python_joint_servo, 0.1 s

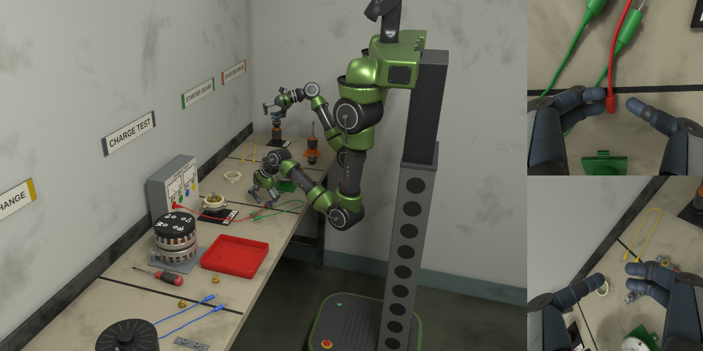R joints 25 9 133 49 -78 117, 581 -330 258, 71 -7 -70, -52 -72 -46, 25, tips 0 -22 130, 12 21 131, -12 21 131. L joints -26 -3 118 -12 -77 -163, 462 61 10, -1 0 -100, 99 -13 -1, 26, tips 0 22 129, 12 -21 130, -12 -21 131. Torso joints 619. Base. Camera -121 1607 964, 32 -84 -44, -94 -35 -2
right.servo_j([0.442, 0.150, 2.327, 0.863, -1.369, 2.038])
right.gripper.move(0.025)
right.move_thumb(0.000, -0.022, 0.130)
right.move_index(0.012, 0.021, 0.131)
right.move_middle(-0.012, 0.021, 0.131)
left.servo_j([-0.449, -0.050, 2.057, -0.206, -1.341, -2.846])
left.gripper.move(0.026)
left.move_thumb(0.000, 0.022, 0.129)
left.move_index(0.012, -0.021, 0.130)
left.move_middle(-0.012, -0.021, 0.131)
torso.move(0.619)
base.move(0.000, 0.000, 0.000)

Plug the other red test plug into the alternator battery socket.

right.gripper.move(0.026)
left.servo_j([-0.449, -0.061, 2.035, -0.208, -1.308, -2.839])
left.move_thumb(0.000, 0.022, 0.130)
left.move_index(0.012, -0.021, 0.131)
